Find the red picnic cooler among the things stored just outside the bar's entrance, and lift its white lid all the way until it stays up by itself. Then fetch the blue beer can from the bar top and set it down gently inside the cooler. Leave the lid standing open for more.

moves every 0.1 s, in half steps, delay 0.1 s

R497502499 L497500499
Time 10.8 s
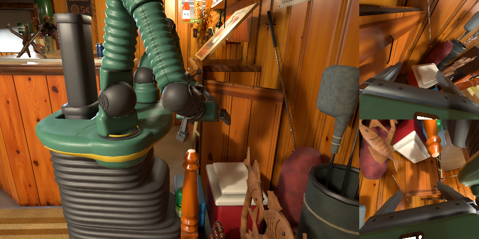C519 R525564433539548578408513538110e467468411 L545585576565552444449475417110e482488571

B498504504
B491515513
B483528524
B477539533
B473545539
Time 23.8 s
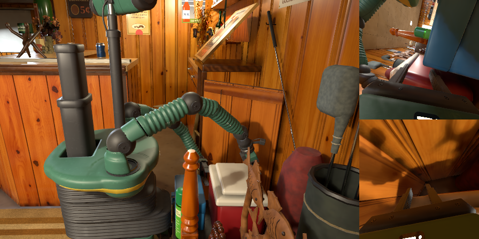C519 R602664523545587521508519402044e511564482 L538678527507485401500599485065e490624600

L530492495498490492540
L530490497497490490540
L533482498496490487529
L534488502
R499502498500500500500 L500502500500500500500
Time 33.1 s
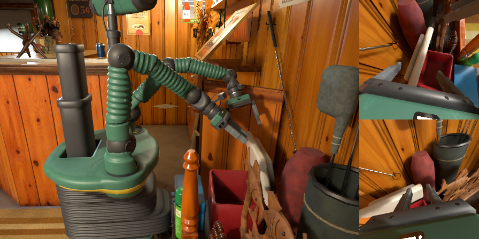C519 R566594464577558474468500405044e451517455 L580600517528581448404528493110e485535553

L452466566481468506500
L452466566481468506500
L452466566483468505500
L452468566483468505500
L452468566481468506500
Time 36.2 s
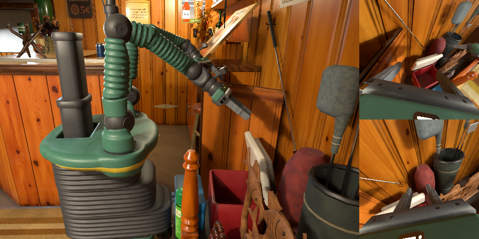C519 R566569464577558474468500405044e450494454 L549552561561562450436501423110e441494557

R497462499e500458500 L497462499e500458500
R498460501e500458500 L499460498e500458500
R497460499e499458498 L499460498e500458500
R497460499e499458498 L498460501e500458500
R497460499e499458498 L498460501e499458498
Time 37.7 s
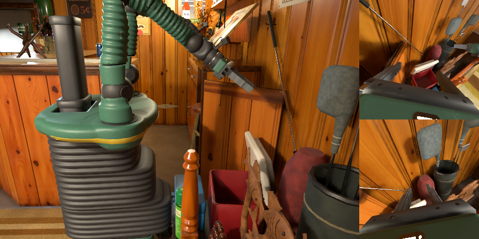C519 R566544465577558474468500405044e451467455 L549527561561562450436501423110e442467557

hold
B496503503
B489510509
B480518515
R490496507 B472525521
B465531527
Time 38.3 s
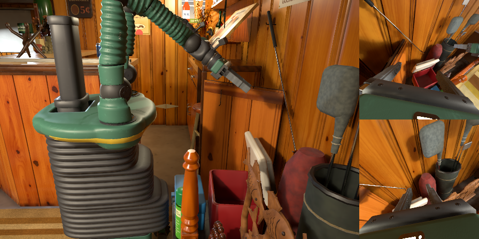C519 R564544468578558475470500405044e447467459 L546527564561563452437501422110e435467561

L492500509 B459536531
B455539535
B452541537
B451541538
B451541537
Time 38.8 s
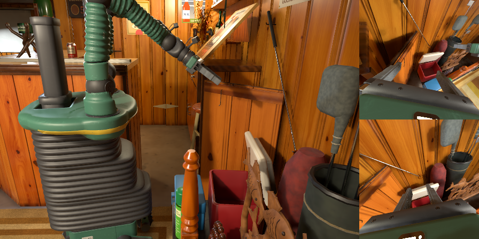C519 R540544505580558485482500402044e427467479 L508527598567562460448500415110e403467578

B453540536
B457537533
B462532529
B468527524
B476521519
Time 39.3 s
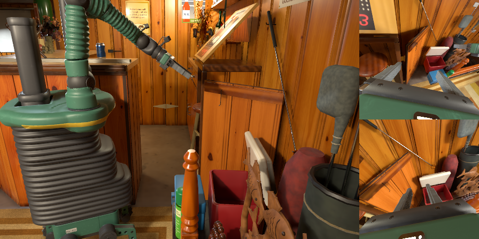C519 R510543538582557496495499400044e403467497 L467527626572562468460500409110e366467592

B485514513
L506502494 B493506506
hold
hold
hold
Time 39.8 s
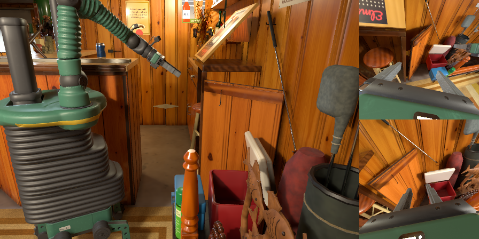C519 R500543547582557499499500400044e395467501 L454527633573562472463501407110e354467595

L494500502500498500500
R492498502500500500500
L496502501
hold
hold
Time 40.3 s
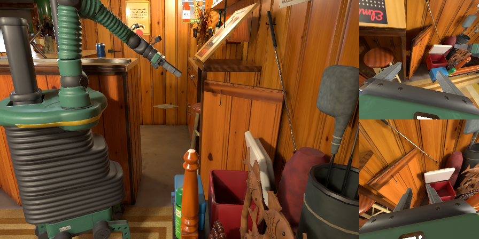C519 R501544546582558499499500400044e395467501 L455527633573562472464501407110e354467595

hold
R499502498
R497502499 L487492506500494500500
L460470527499482503500
L437450545497472505500
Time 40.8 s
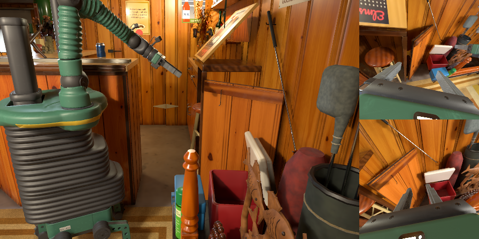C519 R501544547582558499499500400044e395467501 L453526634574562474467500406110e353467594

R497500497 L427442553497468505500
L425442553499466504500
L427444553497466505500
L427444555497466505500
L425448555497466505500
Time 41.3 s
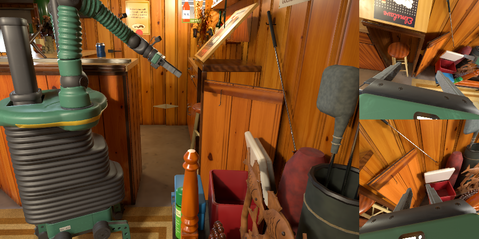C519 R501544546582558499499500400044e395467501 L434510649576565495497497400110e343467585

L421452556497466505500
L419460557497464505500
L420466559498464507500
L419474557498464507500
L419482557497464505500
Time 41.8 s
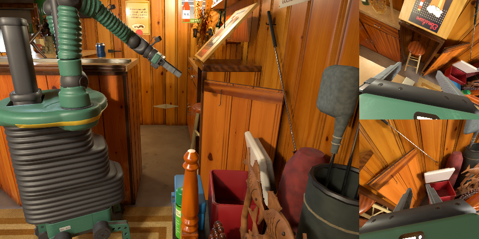C519 R501544546582558499499500400044e395467501 L414499664570569518529495404110e340468580

L418488558497464505500
L417492556497464505500
L417496556497464505500
L417502556498464507500
L417506556498464507500
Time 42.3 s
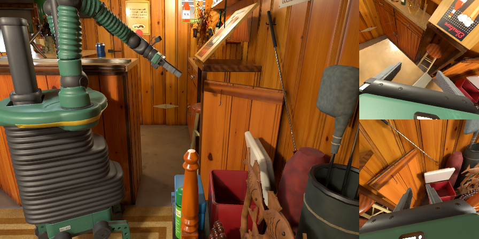C519 R501544546582558499499500400044e395467501 L392496680558572537558494419110e341468580

L417510556500462506500
L415510556499462504500
L416512554497464505500
L416512554497464505500
L416512552498464507500
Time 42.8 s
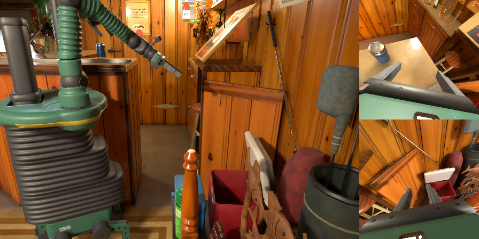C519 R501544546582558499499500400044e395467501 L373498693542575551580495440110e343467583

L416510552498464507500
L416510552498464507500
L414512553499462504500
L428510544499468504500
L459506523
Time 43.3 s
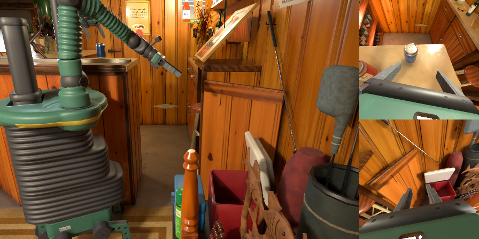C519 R501544546582558499499500400044e395467501 L348501709518579559596499473110e346467593

L489502504501494502500
hold
hold
L496516535494500502500
L492534574487500504500
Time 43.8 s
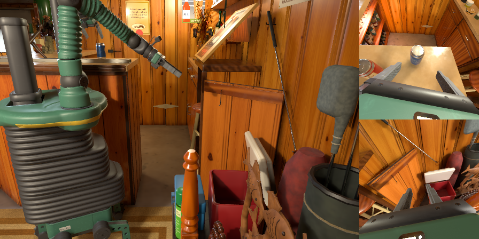C519 R501544546582558499499500400044e395467501 L345501712514579560597500478110e347467595

L492550593482502504500
L494556592486502502500
L497564576490500503500
L500568561
L504560541500500500500
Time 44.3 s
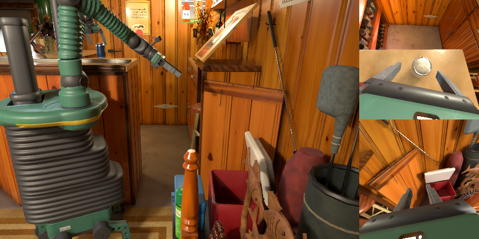C519 R501544547582558499499500400044e395467501 L344514733512586549597500477110e352476625

L505544523
L503524510
hold
hold
hold
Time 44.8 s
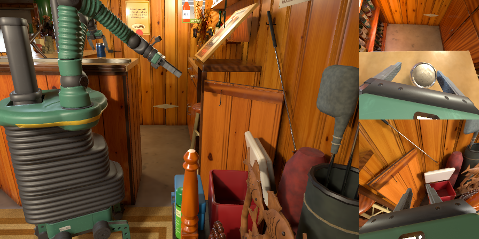C519 R501544546582558499499500400044e395467501 L345524740512587549597500477110e352479631

hold
L499500496500500500460
L499500496500500500460
L499500496500500500460
L499500496500500500460
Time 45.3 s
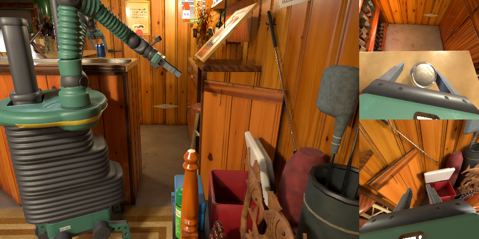C519 R501544547582558499499500400044e395467501 L345523740512587549597500477095e352479631

L499502496500498500460
L499500496500500500460
L499500496500500500490
L499500498500500500490
L499500498502500499490
hold
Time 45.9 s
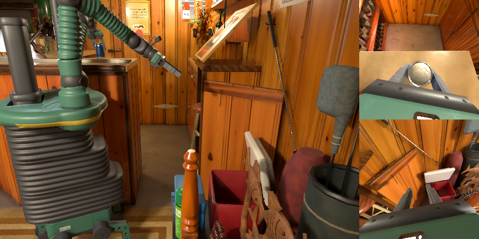C519 R501544546582558499499500400044e395467501 L345523740511587548597500477066e353479631

hold
L499502496500500500500
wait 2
L499456496
L502412493500502500500
L521400472502508499500
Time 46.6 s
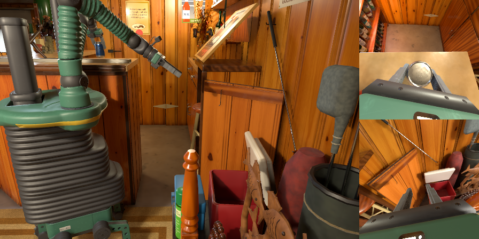C519 R501544547582558499499500400044e395467501 L345518740511587548597500477066e352480632

L544422448502518499500
L566448429502526499500
L574470416500530500500
L578488410500530500500
L579496412500532500500
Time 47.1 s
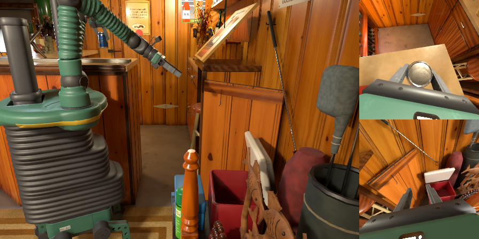C519 R501544547582558499499500400044e395467501 L360503725521587546591500458066e353475623

L577500413500532500500
L577498413497532499500
L577498413497532499500
L577498413500532500500
L577498413500532500500
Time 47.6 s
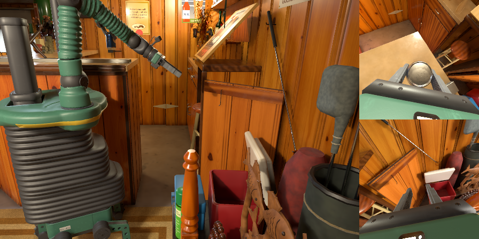C519 R501544547582558499499500400044e395467501 L381504703533587538575500434066e352468604

L577498413497532499500
L575498413497532499500
L575498413500532500500
L577498413500532500500
L577498411499532498500
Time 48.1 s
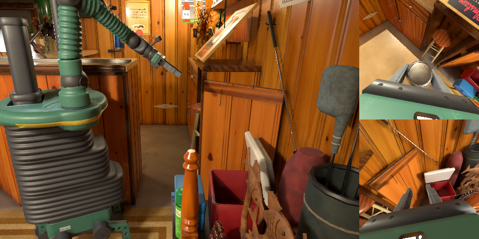C519 R501544547582558499499500400044e395467501 L401504680542587527553501415066e348467592

L575498413499532498500
L575498413500530500500
L575498413498530501500
L575498411497532499500
L575498413499532498500
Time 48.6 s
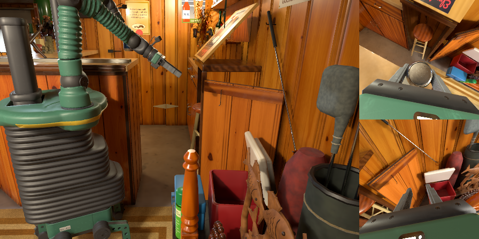C519 R501544547582558499499500400044e395467501 L422504658548587513527500404066e346467587

L575498413500532500500
L573498412500532500500
L568500417499530498500
L542498447499518498500
hold
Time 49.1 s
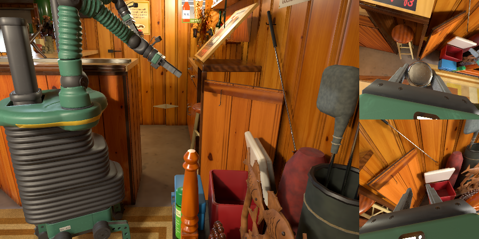C519 R501544546582558499499500400044e395467501 L441504636550587499499500400066e349467588

L497498499
hold
hold
hold
L497500497 B501498499
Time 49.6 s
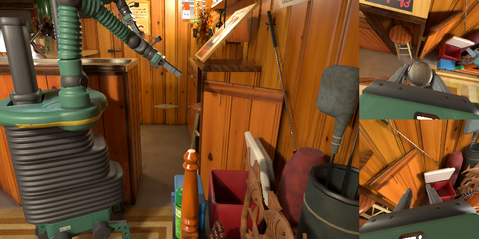C519 R501544546582558499499500400044e395467501 L442503636550587499499499400066e350467589

B504493496
B508485491
B511476487
B515467482
B518460478
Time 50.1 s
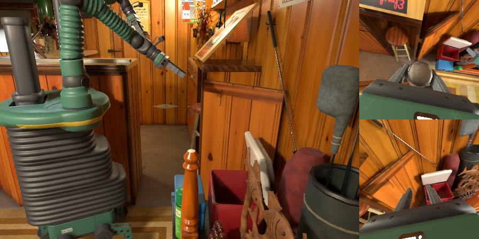C519 R507543538582558496496499400044e399467496 L451504629550587497496499400066e356467585

B521455475
B524450472
B526445469
B527442467
B528440466
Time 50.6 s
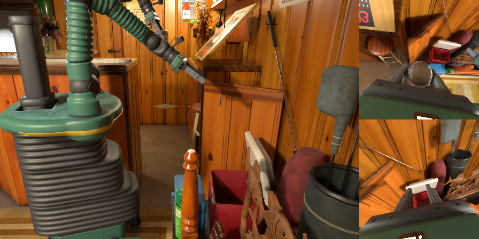C519 R529544500581558488485500401044e416467472 L483504597549587492485499401066e382467565

B528438466
B528438465
B528439466
B527441467
B525445469
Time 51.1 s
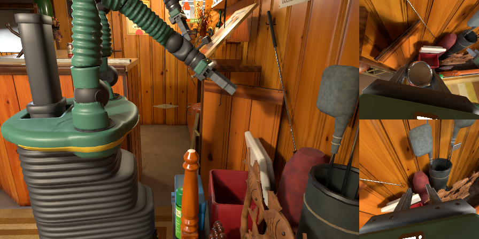C519 R550544452578558478472500404044e433467440 L517503553548587486472500404066e412467536

B523449471
B521455475
B519461478
B515468482
B512475486
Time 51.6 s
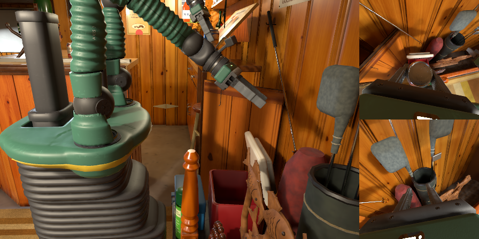C519 R561544416576558471464500407044e445467412 L537503520546587482463500407066e433467510

B508484491
B504492495
hold
hold
hold
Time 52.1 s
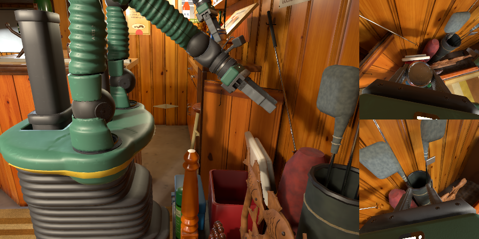C519 R563544404575558468461500408044e447467404 L542503510546587480461500408066e439467502

hold
hold
hold
hold
hold
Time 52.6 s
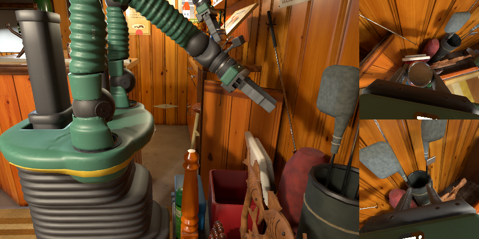C519 R563544405575558468461500408044e447467404 L542503510546587480460500408066e439467502

L497506499
L504544492500498500500
L510584484500496500500
L512602479500496500500
L512604479500496500500
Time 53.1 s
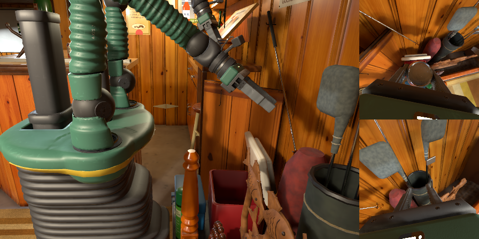C519 R563544405575558468461500408044e447467404 L544515508546587481462499407066e438467502

L511606482500494500500
L511608482502494499500
L510608480502496499500
L511606482500496500500
L511606482500496500500
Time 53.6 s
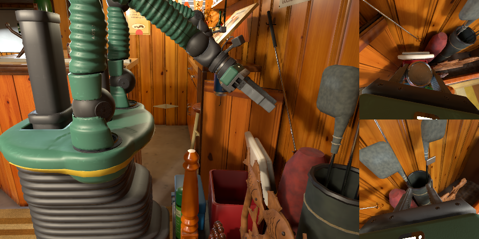C519 R563544405575558468461500408044e447467404 L549544503547587483466500406066e440467502

L512606484500496500500
L512608484500496500500
L510608486500496500500
L509608489
L510608491500498500500
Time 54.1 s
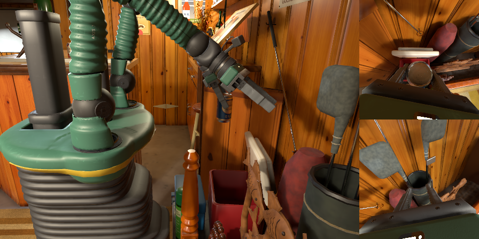C519 R563544405575558468461500408044e447467404 L553572499548587485470500405066e454469505

L508608493500498500500
L507608496500498500500
L506608498
L506610498
L506610498e580574573
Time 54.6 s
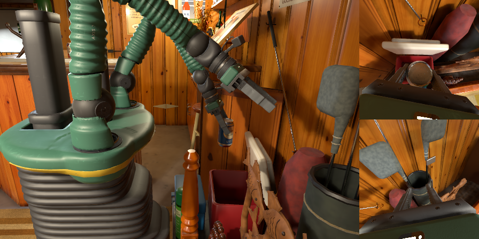C519 R563544405575558468461500408044e447467404 L556601498548587486471500404066e476478516

L506608498
L508608498
L506602498
L501564497
L497522499
